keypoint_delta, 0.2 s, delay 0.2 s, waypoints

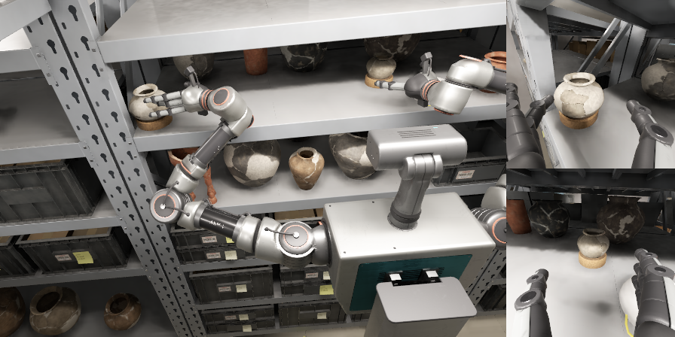R 439 477 990, -15 18 97, 98 -12 17, 126, tips 0 -75 145, 23 74 147, 0 74 147, -23 73 147. L -285 445 936, -79 10 60, 61 0 79, 112, tips 0 66 145, 23 -102 130, 0 -64 147, -23 -102 130. Base. Camera 2118, -5 63 77, 100 8 0

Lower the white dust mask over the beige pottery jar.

R617520421493506490479494506t500500500i500499500m500500500r500500500 L530499443587502519533502589t500500500i500500500m500500500r500500500 B500501500
